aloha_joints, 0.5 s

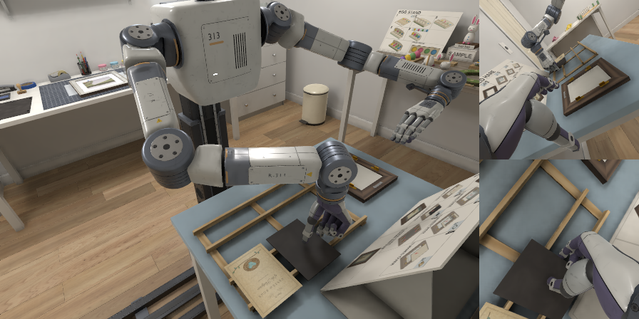R joints 62 18 -77 75 66 -84 -34, 544 -80 29, -1 -55 -84, 1 84 -55, 19, tips 15 24 125, 16 71 125, 6 43 74, -10 40 66, -21 39 60. L joints 40 57 -40 58 127 -95 -102, 498 390 98, -1 -42 -91, 2 91 -42, 96, tips 15 12 123, 21 -103 125, 4 -106 125, -12 -106 122, -28 -104 102. Torso joints 726. Base. Camera 813 -448 571, -69 45 -57, 59 80 -7
[0.702, 0.991, -0.697, 1.011, 2.216, -1.655, -1.782, 1.00, 0.015, 0.012, 0.123, 0.021, -0.103, 0.125, 0.004, -0.106, 0.125, -0.012, -0.106, 0.122, -0.028, -0.104, 0.102, 1.090, 0.315, -1.352, 1.315, 1.156, -1.460, -0.593, 0.19, 0.015, 0.024, 0.125, 0.016, 0.071, 0.125, 0.006, 0.043, 0.074, -0.010, 0.040, 0.066, -0.021, 0.039, 0.060, 0.726, 0.000, 0.000, 0.000]

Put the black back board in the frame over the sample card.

[0.702, 0.991, -0.697, 1.012, 2.216, -1.654, -1.781, 1.00, 0.015, 0.012, 0.123, 0.021, -0.106, 0.124, 0.004, -0.107, 0.125, -0.012, -0.106, 0.122, -0.028, -0.104, 0.102, 1.132, 0.256, -1.425, 1.271, 1.123, -1.529, -0.546, 0.19, 0.015, 0.024, 0.125, 0.015, 0.071, 0.125, 0.006, 0.043, 0.074, -0.010, 0.040, 0.066, -0.021, 0.039, 0.059, 0.726, 0.000, 0.000, 0.000]
